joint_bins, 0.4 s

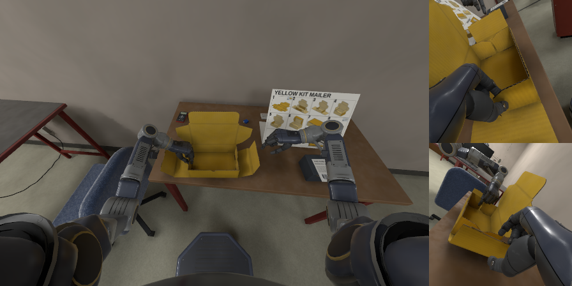R joints 53 45 -45 63 97 -100 -83, 485 -243 138, 1 48 -88, 15 87 48, 26, tips 15 19 124, 15 75 125, 6 44 75, -10 41 66, -22 39 59. L joints 29 35 -34 65 69 -94 -73, 478 122 42, -17 -22 -96, -14 97 -20, 0, tips 15 -42 124, 17 -52 125, 6 -45 63, -10 -43 55, -22 -42 51. Torso joints 610. Base. Head 0 52. Camera 108 -1 665, 62 0 -78, 0 -100 0

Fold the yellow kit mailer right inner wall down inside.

117 120 134 85 136 125 90 90 128 124 128 128 131 128 128 128 128 128 128 128 128 128 128 128 128 128 128 128 128 128 0 128 128 128 128 128 128 128 128 128 128 128 128 128 128 128 128 128 128 128 128 128
